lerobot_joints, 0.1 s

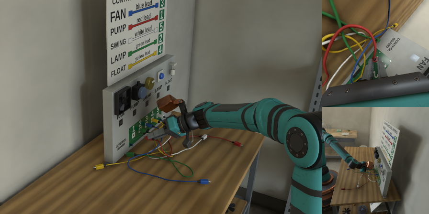R joints 26 6 109 70 54 -57, 779 -166 69, 71 50 -50, -13 78 61, 12. Base. Camera -67 721 778, 61 -67 -43, -73 -69 4
{"j1.pos": 26.4, "j2.pos": 6.1, "j3.pos": 109.3, "j4.pos": 70.5, "j5.pos": 54.3, "j6.pos": -56.7, "grip.pos": 11, "forward.pos": 0.0, "left.pos": 0.0, "turn_left.pos": 0.0}

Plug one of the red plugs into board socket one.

{"j1.pos": 25.7, "j2.pos": 8.9, "j3.pos": 107.7, "j4.pos": 75.0, "j5.pos": 56.7, "j6.pos": -63.0, "grip.pos": 0, "forward.pos": -0.1, "left.pos": 0.0, "turn_left.pos": 0.0}
